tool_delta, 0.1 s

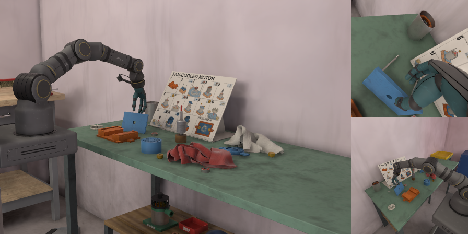R -175 363 1953, -18 94 -29, 49 34 80, 40, tips 13 13 104, 20 65 105, 5 66 105. Base. Camera 463, 0 20 98, 100 -1 0

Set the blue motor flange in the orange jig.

R501499518i500500500m500500500 B500500500
